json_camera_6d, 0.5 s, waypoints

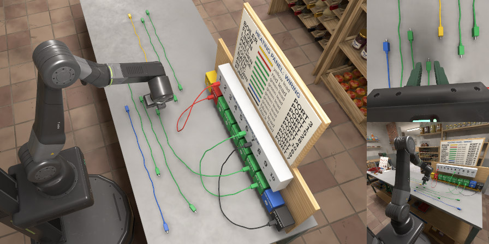R -112 -80 1343, -15 16 98, 93 -32 19, 26. Base. Camera 1178, 0 -52 -85
{"arm": {"position": [-0.112, -0.080, 1.343], "rotation": [-0.347, -0.933, 0.097, 0.926, -0.324, 0.193], "gripper": 0.026}, "base": [0.000, 0.000, 0.000]}

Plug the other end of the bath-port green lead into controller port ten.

{"arm": {"position": [-0.110, -0.045, 1.387], "rotation": [-0.281, -0.953, 0.108, 0.951, -0.263, 0.161], "gripper": 0.026}, "base": [0.000, 0.000, 0.000]}
